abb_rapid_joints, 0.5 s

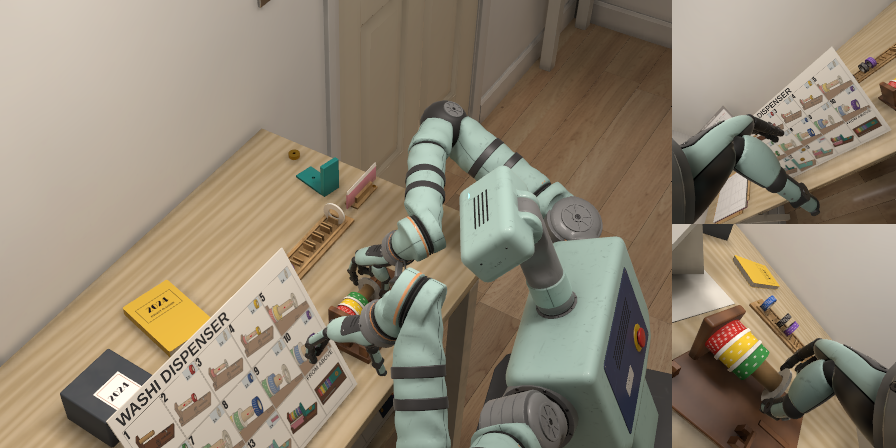R joints 127 54 -74 129 124 -129 161, 486 -61 72, 0 0 -100, 97 -25 0, 29, tips 13 11 105, 13 67 105, 5 38 53. L joints 167 102 -77 114 165 -141 104, 404 300 316, 0 0 -100, -100 0 0, 81, tips 13 10 103, 18 -89 104, 3 -90 105. Torso joints 60. Base. Camera 92 1209 1533, 24 -67 -70, -95 -33 -1
T_ROB_R: MoveAbsJ [127.0,53.9,-74.1,128.8,123.7,-128.6,160.5], vmax, fine, tool0;
T_ROB_R: g_MoveTo 28.9;
T_ROB_R: Set_thumb [12.7,11.0,104.5];
T_ROB_R: Set_index [13.1,67.2,105.5];
T_ROB_R: Set_middle [5.2,37.8,52.7];
T_ROB_L: MoveAbsJ [166.5,102.3,-77.4,114.1,164.9,-140.9,104.4], vmax, fine, tool0;
T_ROB_L: g_MoveTo 80.6;
T_ROB_L: Set_thumb [12.7,10.4,103.3];
T_ROB_L: Set_index [17.8,-89.1,104.3];
T_ROB_L: Set_middle [3.4,-89.6,105.2];
Set_torso [59.5];
Set_base [0.0,0.0,0.0];

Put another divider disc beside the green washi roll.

T_ROB_R: MoveAbsJ [127.1,53.4,-74.2,128.3,123.6,-128.5,160.6], vmax, fine, tool0;
T_ROB_R: g_MoveTo 13.7;
T_ROB_R: Set_thumb [13.6,25.3,102.6];
T_ROB_R: Set_index [14.3,52.2,103.4];
T_ROB_R: Set_middle [5.2,37.3,53.4];
Set_base [0.0,-0.1,0.0];
